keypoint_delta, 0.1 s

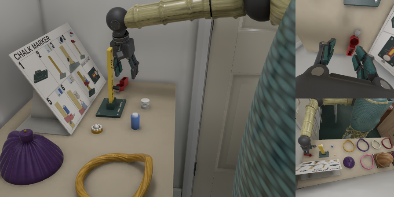R -83 430 1047, 9 97 25, -94 0 33, 60. Camera 518, 1 47 88, 100 -1 0

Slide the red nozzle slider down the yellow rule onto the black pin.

R475515504499499505498498501
